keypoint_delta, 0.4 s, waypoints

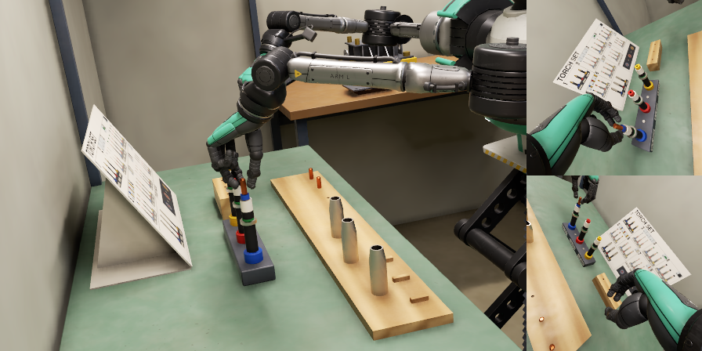R -38 336 1415, 0 100 0, -75 0 -66, 17, tips 15 31 124, 24 63 126, 6 63 125, -10 40 66, -21 39 59. L -77 351 1018, 0 100 -1, 81 -1 -59, 13, tips 15 -33 124, 24 -62 126, 7 -62 126, -10 -40 66, -22 -39 59. Base. Camera 519, -4 32 95, 99 12 0

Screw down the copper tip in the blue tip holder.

R500500500497501498504501504t500500500i500501500m500500500r500500499l501500500 L501500502502500526498500476t500501500i500501500m500500500r500500499l500500500 B500500500
